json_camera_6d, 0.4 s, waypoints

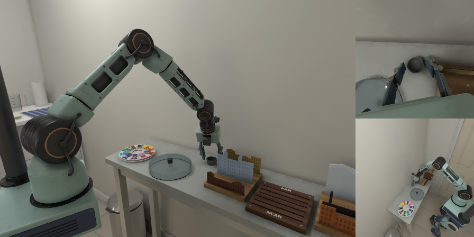R 161 179 1026, 19 75 63, 94 5 -34, 64. Base. Camera 504, -4 -96 -28
{"arm": {"position": [0.161, 0.179, 1.026], "rotation": [0.286, -0.658, 0.697, 0.940, 0.052, -0.337], "gripper": 0.064}, "base": [0.000, 0.000, 0.000]}

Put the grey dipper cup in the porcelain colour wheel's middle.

{"arm": {"position": [0.161, 0.178, 1.025], "rotation": [0.286, -0.658, 0.697, 0.940, 0.052, -0.337], "gripper": 0.046}, "base": [0.000, 0.000, 0.000]}
